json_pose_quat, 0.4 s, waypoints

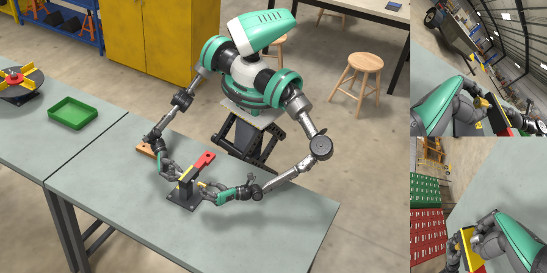R 547 78 110, -24 97 0, 68 17 -71, 13, tips 15 31 124, 23 58 125, 6 59 125, -10 43 56, -22 42 51. L 516 204 111, 22 -98 -1, -98 -22 1, 18, tips 16 -29 124, 24 -61 125, 6 -63 125, -10 -43 56, -22 -42 51. Base. Camera 1394 1057 1482, -53 -52 -66, -71 70 2
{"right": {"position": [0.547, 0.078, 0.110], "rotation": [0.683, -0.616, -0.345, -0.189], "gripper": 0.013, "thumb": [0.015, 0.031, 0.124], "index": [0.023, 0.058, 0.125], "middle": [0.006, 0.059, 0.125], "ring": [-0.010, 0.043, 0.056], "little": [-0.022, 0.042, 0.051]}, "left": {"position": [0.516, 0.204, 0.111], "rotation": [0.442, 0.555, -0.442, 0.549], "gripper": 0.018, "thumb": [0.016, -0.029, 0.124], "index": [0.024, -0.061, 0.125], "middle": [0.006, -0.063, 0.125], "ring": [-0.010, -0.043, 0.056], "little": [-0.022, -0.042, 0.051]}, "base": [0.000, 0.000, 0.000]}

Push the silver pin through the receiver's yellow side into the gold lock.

{"right": {"position": [0.546, 0.080, 0.110], "gripper": 0.001, "thumb": [0.017, 0.048, 0.119], "index": [0.021, 0.048, 0.122], "middle": [0.006, 0.050, 0.121], "little": [-0.021, 0.040, 0.052]}, "left": {"position": [0.516, 0.204, 0.112], "gripper": 0.004, "thumb": [0.019, -0.048, 0.118], "index": [0.022, -0.051, 0.121], "middle": [0.006, -0.054, 0.121], "little": [-0.021, -0.042, 0.051]}}
